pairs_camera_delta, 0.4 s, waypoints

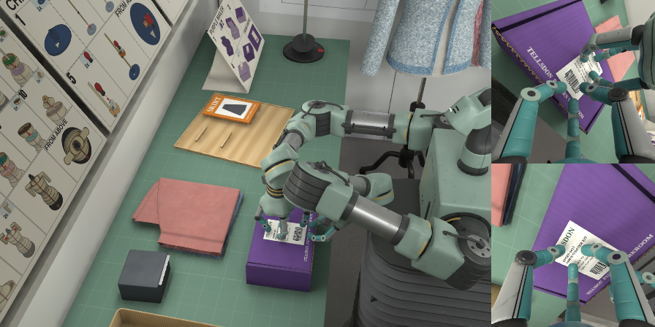R 88 185 1573, 2 75 66, 98 11 -15, 30, tips 0 -23 147, 20 11 147, -21 12 147. L 178 178 1548, -64 48 60, -74 -58 -33, 24, tips 0 20 146, 17 -10 146, -18 -10 147. Base. Camera 1286, -2 -75 -67

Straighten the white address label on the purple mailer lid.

R: position x=+2 y=-7 z=-7 rotation rx=-0.2 ry=+0.6 rz=-0.6 grip=+1 thumb thumb_x=+0 thumb_y=-1 thumb_z=+0 index index_x=+2 index_y=+0 index_z=+0 middle middle_x=+1 middle_y=+0 middle_z=+0 | L: position x=-31 y=+31 z=-79 rotation rx=-3.2 ry=+10.9 rz=-12.3 grip=-1 thumb thumb_x=+0 thumb_y=+0 thumb_z=+0 index index_x=+0 index_y=+0 index_z=+0 middle middle_x=+0 middle_y=+0 middle_z=+0 | base forward=+0 left=+0 turn_left=+0.0
